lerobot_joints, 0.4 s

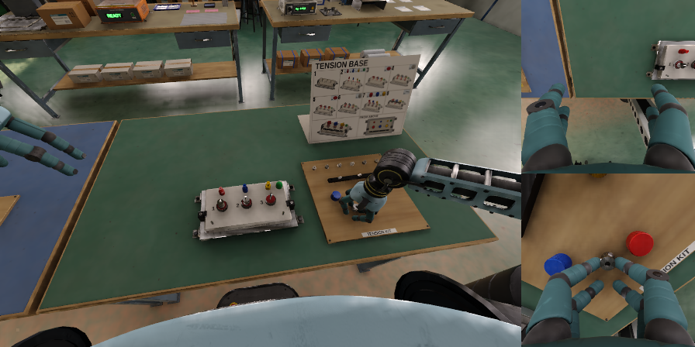R joints 81 87 -107 128 -107 70 5, 332 -333 21, 0 0 -100, -78 -63 0, 16, tips 19 -16 131, 19 16 131, -19 14 130, -19 -14 130. L joints 106 80 -77 113 -75 115 -54, 378 361 311, 0 0 -100, 0 -100 0, 112, tips 19 66 131, 19 -66 131, -19 -66 131, -19 66 131. Torso joints 689. Base. Camera 124 -9 571, 57 -8 -81, -13 -99 0
{"right_j1.pos": 81.1, "right_j2.pos": 87.5, "right_j3.pos": -107.5, "right_j4.pos": 127.9, "right_j5.pos": -107.2, "right_j6.pos": 69.8, "right_j7.pos": 4.6, "right_grip.pos": 14, "right_thumb_x.pos": 18.6, "right_thumb_y.pos": -16.3, "right_thumb_z.pos": 130.6, "right_index_x.pos": 18.6, "right_index_y.pos": 15.5, "right_index_z.pos": 130.8, "right_middle_x.pos": -18.6, "right_middle_y.pos": 14.2, "right_middle_z.pos": 130.1, "right_ring_x.pos": -18.6, "right_ring_y.pos": -14.2, "right_ring_z.pos": 130.0, "left_j1.pos": 106.2, "left_j2.pos": 79.7, "left_j3.pos": -77.3, "left_j4.pos": 112.6, "left_j5.pos": -75.3, "left_j6.pos": 115.1, "left_j7.pos": -53.5, "left_grip.pos": 100, "left_thumb_x.pos": 18.6, "left_thumb_y.pos": 66.1, "left_thumb_z.pos": 131.0, "left_index_x.pos": 18.6, "left_index_y.pos": -66.1, "left_index_z.pos": 131.0, "left_middle_x.pos": -18.6, "left_middle_y.pos": -66.1, "left_middle_z.pos": 131.0, "left_ring_x.pos": -18.6, "left_ring_y.pos": 66.1, "left_ring_z.pos": 131.0, "t1.pos": 688.8, "forward.pos": 0.0, "left.pos": 0.0, "turn_left.pos": 0.0}

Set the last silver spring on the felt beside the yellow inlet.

{"right_j1.pos": 82.8, "right_j2.pos": 87.6, "right_j3.pos": -105.3, "right_j4.pos": 130.1, "right_j5.pos": -105.0, "right_j6.pos": 73.2, "right_j7.pos": 4.2, "right_grip.pos": 0, "right_thumb_x.pos": 18.6, "right_thumb_y.pos": -10.6, "right_thumb_z.pos": 128.8, "right_index_x.pos": 18.6, "right_index_y.pos": 6.7, "right_index_z.pos": 128.0, "right_middle_x.pos": -18.6, "right_middle_y.pos": 6.5, "right_middle_z.pos": 127.6, "right_ring_x.pos": -18.6, "right_ring_y.pos": -6.5, "right_ring_z.pos": 127.5, "left_j1.pos": 106.2, "left_j2.pos": 79.8, "left_j3.pos": -77.3, "left_j4.pos": 112.6, "left_j5.pos": -75.3, "left_j6.pos": 115.1, "left_j7.pos": -53.5, "left_grip.pos": 100, "left_thumb_x.pos": 18.6, "left_thumb_y.pos": 66.1, "left_thumb_z.pos": 131.0, "left_index_x.pos": 18.6, "left_index_y.pos": -66.1, "left_index_z.pos": 131.0, "left_middle_x.pos": -18.6, "left_middle_y.pos": -66.1, "left_middle_z.pos": 131.0, "left_ring_x.pos": -18.6, "left_ring_y.pos": 66.2, "left_ring_z.pos": 131.0, "t1.pos": 688.9, "forward.pos": -0.1, "left.pos": -0.2, "turn_left.pos": 0.0}
